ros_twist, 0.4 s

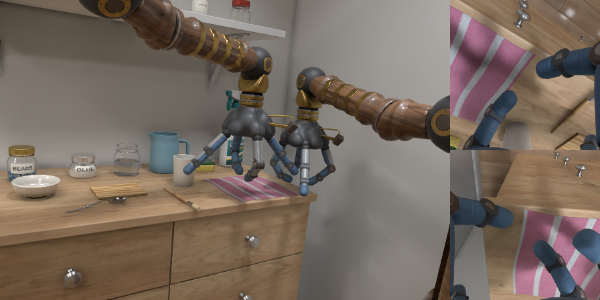R 557 -287 33, 0 0 -100, 65 76 0, 40, tips 0 -31 164, 146 0 157, 0 28 163, -146 0 157. L 564 -93 62, 0 1 -100, -97 23 0, 39, tips 0 30 165, 146 0 157, 0 -28 162, -146 0 157. Camera -154 444 295, 82 -54 -18, -54 -84 9

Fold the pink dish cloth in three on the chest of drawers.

right_twist: {linear: {x: 0.001, y: 0.007, z: -0.025}, angular: {x: 0.00, y: -0.01, z: -0.08}}
right_gripper: {position: 0.039}
right_thumb: {thumb_x: 0.000, thumb_y: -0.004, thumb_z: -0.004}
right_index: {index_x: 0.000, index_y: 0.000, index_z: 0.000}
right_middle: {middle_x: 0.000, middle_y: 0.004, middle_z: 0.004}
right_ring: {ring_x: 0.000, ring_y: 0.000, ring_z: 0.000}
left_twist: {linear: {x: -0.002, y: -0.021, z: -0.086}, angular: {x: 0.01, y: 0.01, z: -0.31}}
left_gripper: {position: 0.038}
left_thumb: {thumb_x: 0.000, thumb_y: 0.002, thumb_z: -0.008}
left_index: {index_x: 0.003, index_y: 0.000, index_z: -0.003}
left_middle: {middle_x: 0.000, middle_y: -0.011, middle_z: 0.008}
left_ring: {ring_x: -0.003, ring_y: 0.000, ring_z: -0.003}
